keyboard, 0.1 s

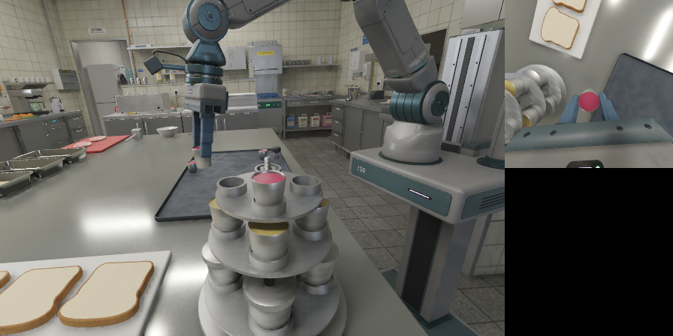R -105 120 467, -12 99 -7, -49 0 87, 36. Camera 1170, -2 33 94, 100 5 0

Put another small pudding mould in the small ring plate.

> d8 r9 s22 x10
